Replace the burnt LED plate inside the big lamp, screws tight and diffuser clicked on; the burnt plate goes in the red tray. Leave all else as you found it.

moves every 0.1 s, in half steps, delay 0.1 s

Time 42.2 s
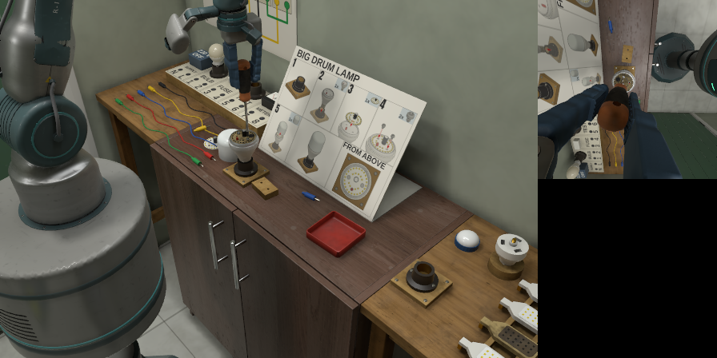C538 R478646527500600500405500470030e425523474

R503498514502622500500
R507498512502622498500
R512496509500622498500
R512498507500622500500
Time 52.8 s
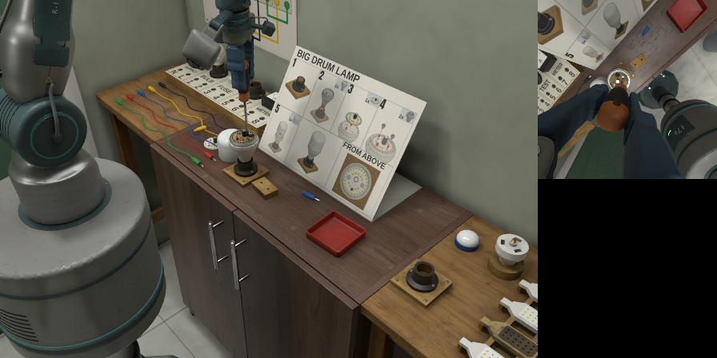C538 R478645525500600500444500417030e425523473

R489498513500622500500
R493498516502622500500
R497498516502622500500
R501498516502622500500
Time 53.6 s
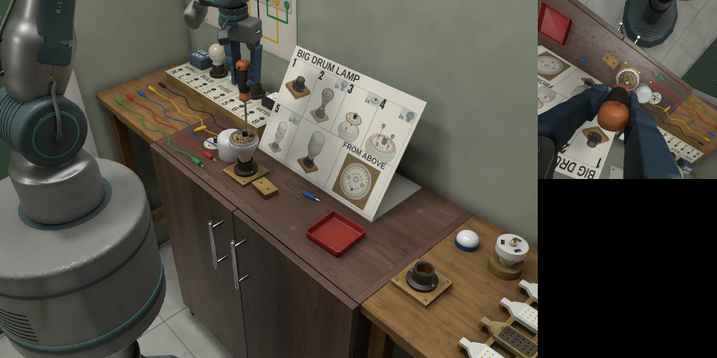C538 R479646531500600500423500564030e426524476

R514498503500620498500
R514496499500622498500
R514498495500622498500
R512498493500622498500
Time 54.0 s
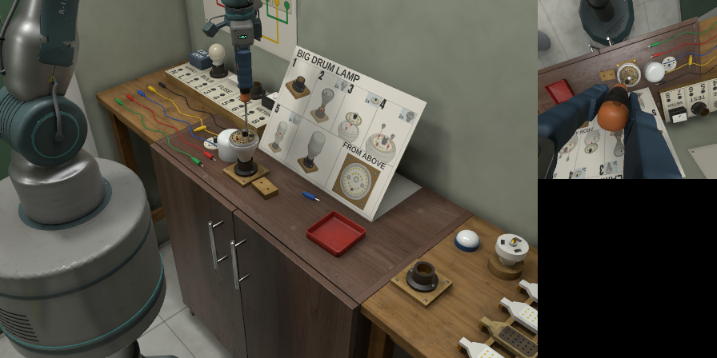C538 R482646532500600500501500600030e428525477

R511498491500622498500
R509496488498622498500
R507496484498622500500
R503498482498618500500
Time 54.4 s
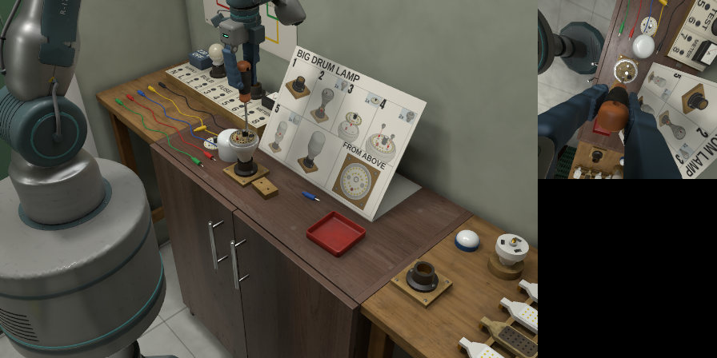C538 R485646530500600499578500562030e429526477

R499498484500600498500
R497498490498574498500
R496504494498542500500
R498510498
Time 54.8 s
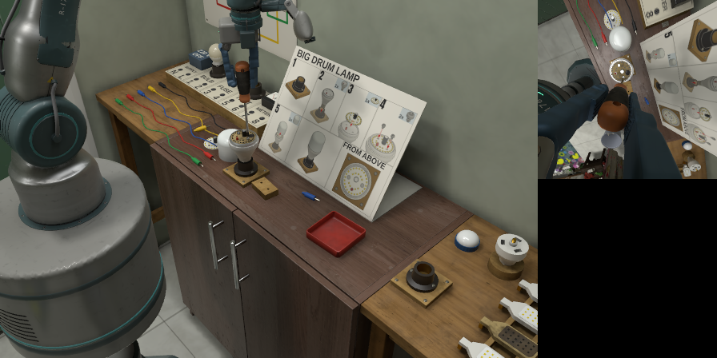C538 R485646527500600499600500501030e429525476

R498508498
hold
hold
R500500508500452500500
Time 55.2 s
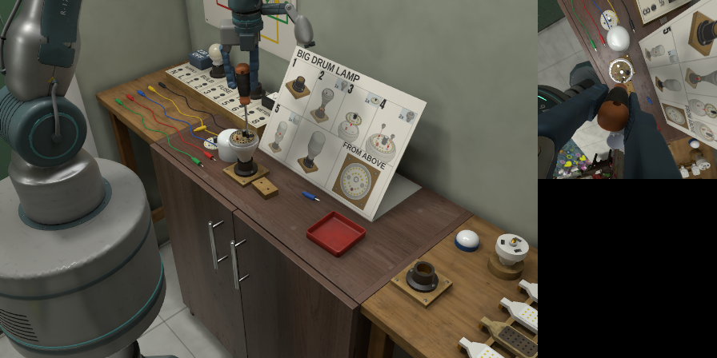C538 R485647527499600499600501499030e430526477

R499500516500404500500
R495500520500380500500
R491500518502378500500
R485500513504378500500
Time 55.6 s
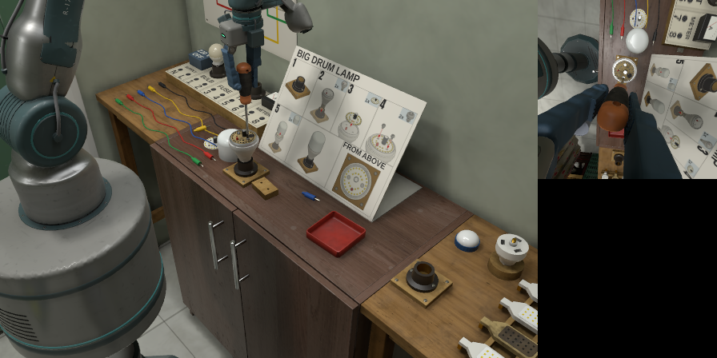C538 R485647530500600497573502568030e430527479

R484500509504380502500
R482500507504380502500
R480500505502378502500
R478500501502378502500
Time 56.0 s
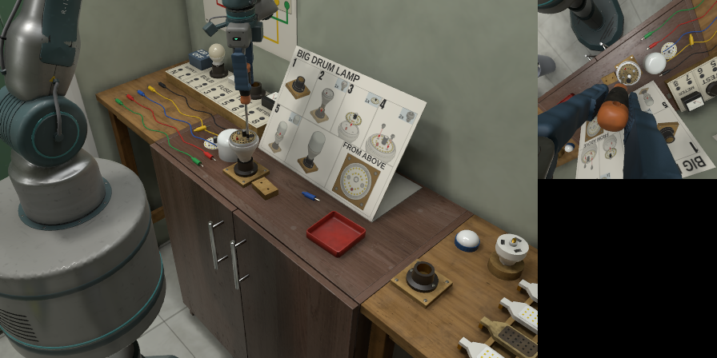C538 R482647532501600498506502600030e429526479

R478500495502378504500
R480500491502380504500
R483500489500380504500
R485500485500378504500
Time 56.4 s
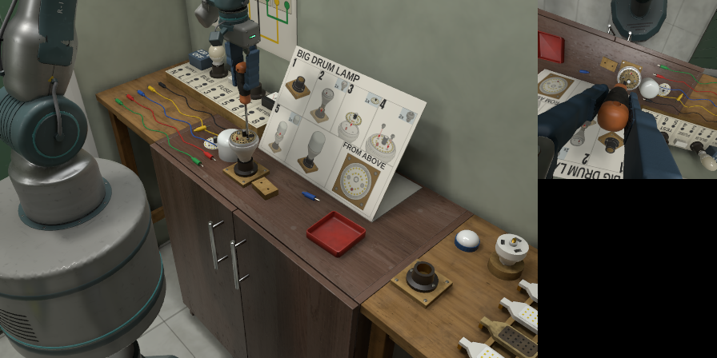C538 R479647531502600500427502568030e426525477

R487500483500378504500
R491500482500380502500
R495500480498380502500
R499500480498380502500
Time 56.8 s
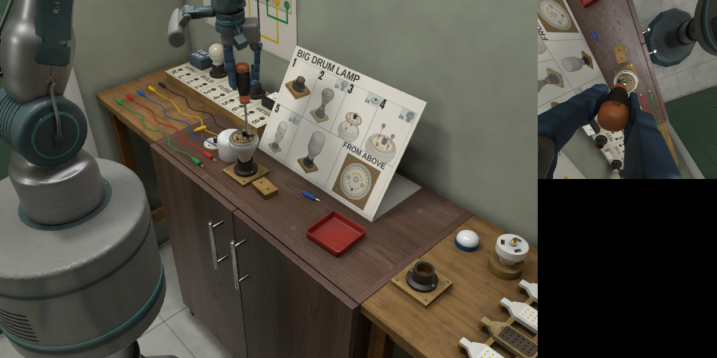C538 R477647528501600502401502488030e425523475

R503500480498380502500
R507500482498378500500
R511500487496378500500
R513500489496380500500
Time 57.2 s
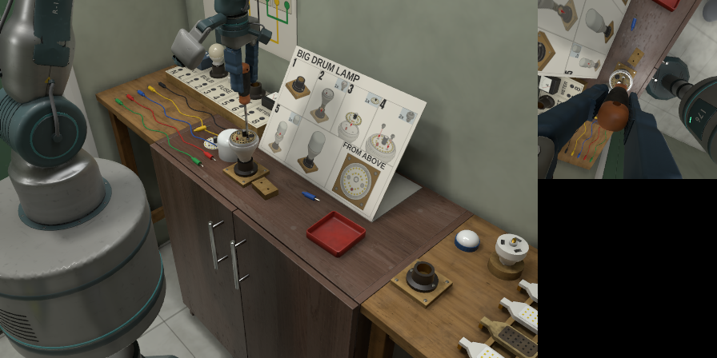C538 R479647525499600502446502416030e425523473

R512500493498390498500
R504492496
R496484500498500498500
R488484503498560498500
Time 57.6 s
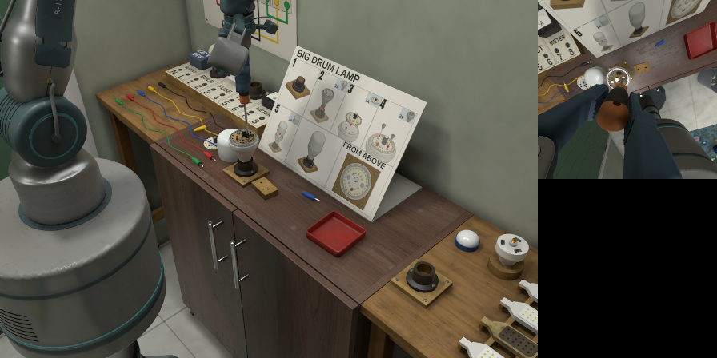C538 R481647524499600501501501400030e427524473

R484490505500600500500
R484496509500618500500
R487498511500622500500
R491498514500622500500
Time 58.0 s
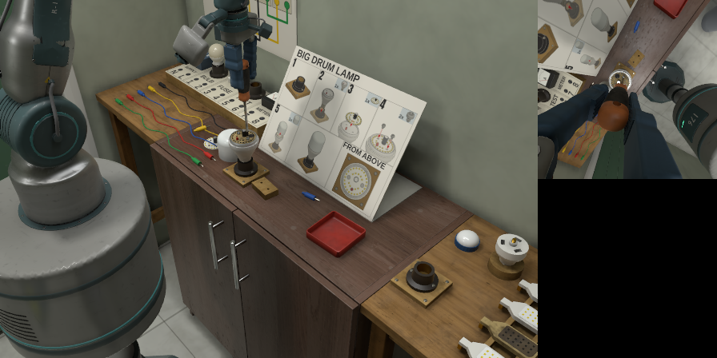C538 R478645525500600500435500424030e424523473

R493498516502622502500
R495498516502622500500
R499498514502622500500
R503496514500622500500
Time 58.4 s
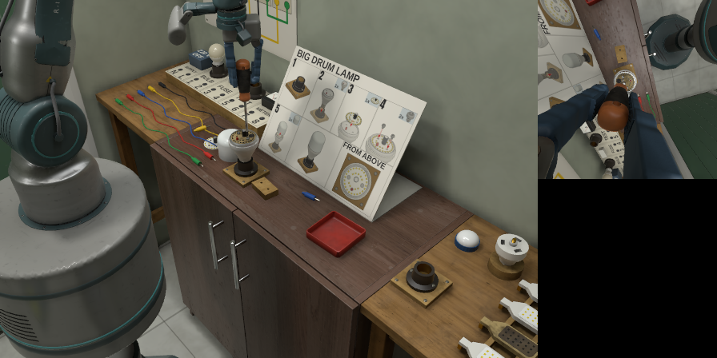C538 R477645529500600500400500503030e425523475

R507496512500622500500
R510498509500620498500
R512500505500620498500
R514498503500622498500
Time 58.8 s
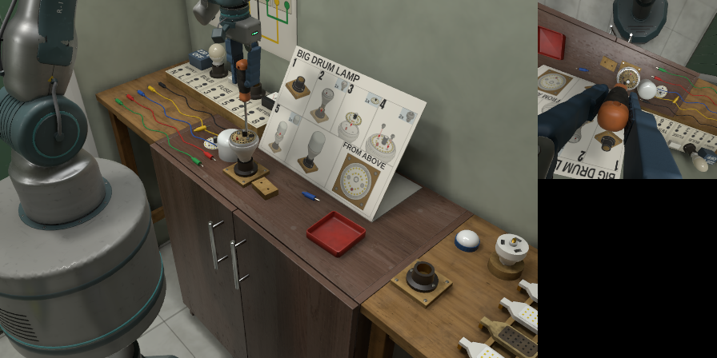C538 R479646531500600500439500579030e426524477

R514496501500622498500
R514498497500622498500
R512498493500622498500
R511498489500622498500
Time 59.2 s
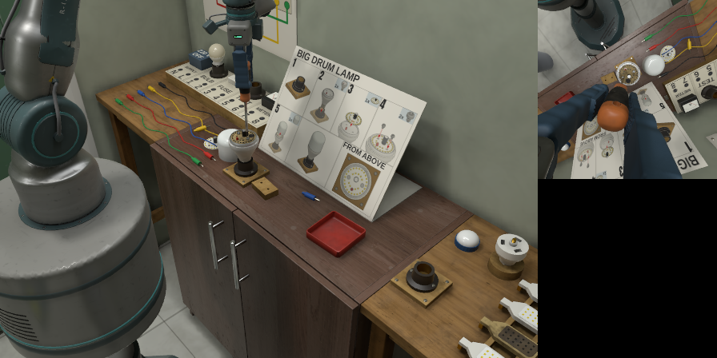C538 R483646531500600500534500594030e428526478

R509496486500622498500
R505498484498622500500
R503498484498618500500
R501498486498600500500
